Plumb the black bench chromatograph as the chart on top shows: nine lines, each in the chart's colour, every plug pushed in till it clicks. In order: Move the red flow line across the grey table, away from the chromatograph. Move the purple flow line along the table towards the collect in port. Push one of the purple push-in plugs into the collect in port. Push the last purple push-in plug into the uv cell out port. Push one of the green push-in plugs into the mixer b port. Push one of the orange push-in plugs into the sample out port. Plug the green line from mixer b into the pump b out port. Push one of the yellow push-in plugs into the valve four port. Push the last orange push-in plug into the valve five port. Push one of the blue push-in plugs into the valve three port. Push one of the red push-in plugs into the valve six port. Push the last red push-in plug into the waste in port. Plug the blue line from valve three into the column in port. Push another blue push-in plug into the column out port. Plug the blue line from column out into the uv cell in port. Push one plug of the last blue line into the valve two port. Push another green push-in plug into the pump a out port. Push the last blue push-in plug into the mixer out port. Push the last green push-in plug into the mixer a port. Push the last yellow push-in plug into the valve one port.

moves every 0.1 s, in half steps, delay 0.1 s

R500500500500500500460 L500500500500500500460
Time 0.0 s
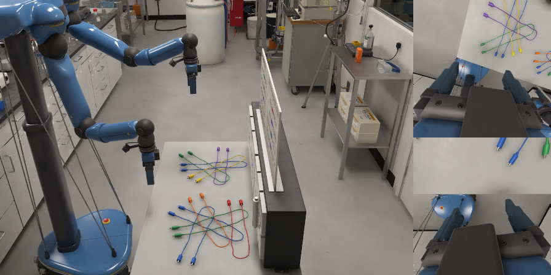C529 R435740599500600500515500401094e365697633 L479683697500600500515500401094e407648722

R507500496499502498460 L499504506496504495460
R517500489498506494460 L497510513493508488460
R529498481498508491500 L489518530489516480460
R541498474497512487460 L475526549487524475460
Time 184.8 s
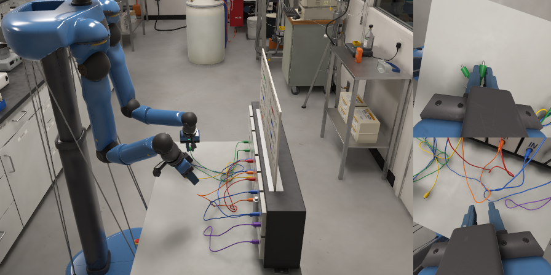C529 R483725570543587525551500414027e396706596 L474758687497592538600502502014e402704696

L570446510478576505500
L576452510484578500500
L580452512489580493500
L581452516492580491500
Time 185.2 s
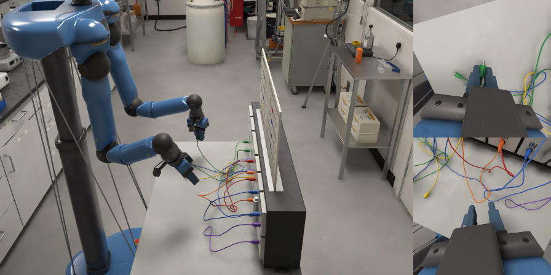C529 R483725570543587525551500414027e396706596 L489745689511597522586502448014e407703698

L585450518497578487500
L590450522502578483500
L599452522509578480500
L606456522513572479500
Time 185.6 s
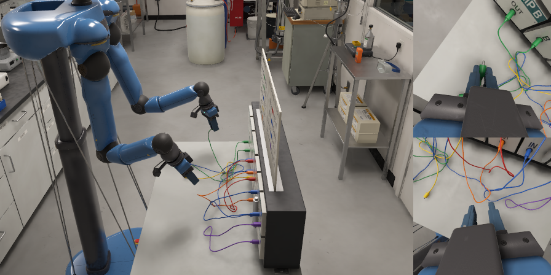C529 R483725570543586525551500414027e396706596 L508734693529596506540494409014e416701699

L606476516512554483500
L601498510508534488500
L575508503505518493500
L544512500
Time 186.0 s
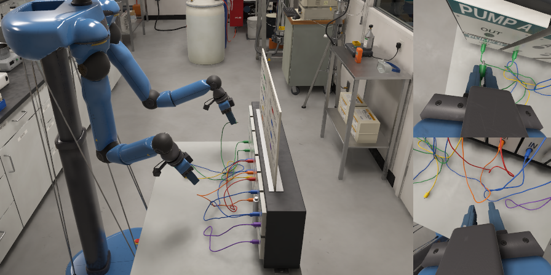C529 R483725570543587525551500414027e396706596 L532729697541591499499500400014e430695701

L520508499
hold
hold
L497500500
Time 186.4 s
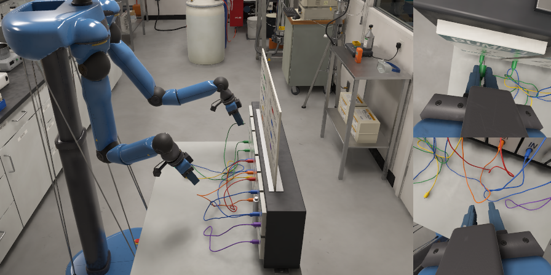C529 R483726570543587525551500414027e396706596 L538730697542591499496500400014e434692701

hold
hold
L509502498
L516502497499500498500
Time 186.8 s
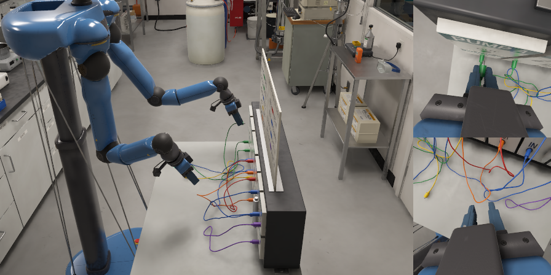C529 R483725570543587525551500414027e396706596 L538730697542591499496500400014e434692701

L516502497
L516500500
L518498500500500503500
L523498499
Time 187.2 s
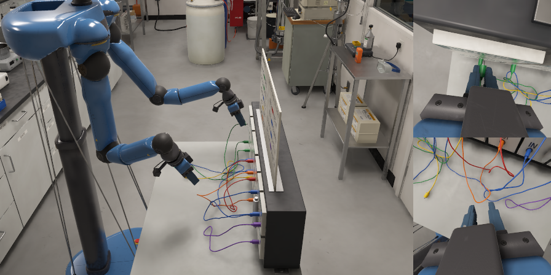C529 R483725570543587525551500414027e396706596 L541731697543590498496500400014e437690701

L524500498500500503500
L527500498500500503500
L526500500
L521502501500500497500
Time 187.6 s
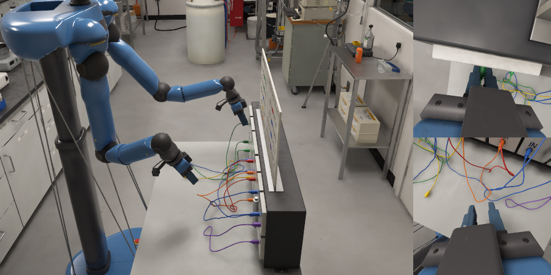C529 R482725571544586525551500414027e396706596 L544731697539592498496500400014e443686701

hold
hold
hold
R506506516500492503500 L510500500
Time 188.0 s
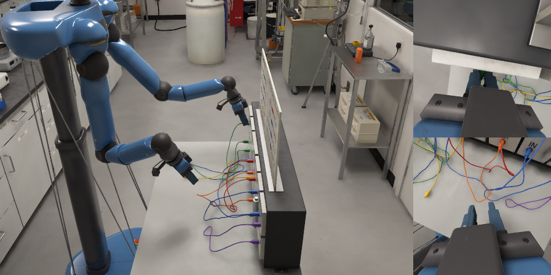C529 R482725570544586525551500414027e396706596 L544731697538592498496500400014e444685701

R505510537498482504500 L504500499499500496514
R503514567497468503500 L502500499
R496518596496454501500 L502498499
R490524620494438499500 L489490499
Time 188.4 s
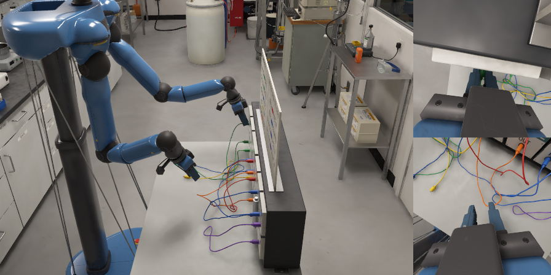C529 R483728582536588531566499425027e395706597 L545731697540592498496500400019e442687701

R484528635494426499500 L466478502
R479530641497420500500 L435462509499502498500
R476530641497418500500 L407454519499506498500
R477532638499416498500 L387466536500514497500
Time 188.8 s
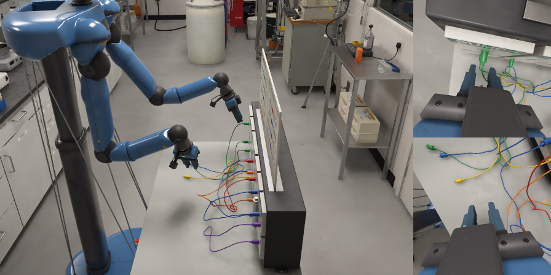C529 R479734611515589542596497472027e394706596 L534724698541591497495499400028e436691702

R478534634499414498500 L378484554500522497500
R480536630500414497500 L380498568499524498500
R482538629503414500500 L385508574499522498500
R485544626503414503500 L387514577500520497500
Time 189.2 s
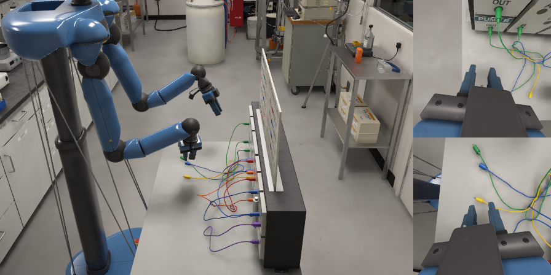C529 R474743641488590542593496537027e403706597 L508721710542590490479499402028e414701706

R490548620502418506500 L388514582500518497500
R491550603505428509500 L391514585499512498500
R492548582503442510500 L392514586497508497500
R492542550502464509500 L401514584499506496500
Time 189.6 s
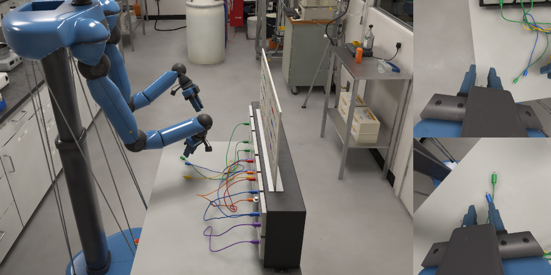C529 R471754665461588528557499582027e422701609 L484724728543589484468499405028e395705707

R496534524501482504500 L413512577499502496500
R498520507501494502500 L436506558499500496500
L461504537500500497500
L481502518
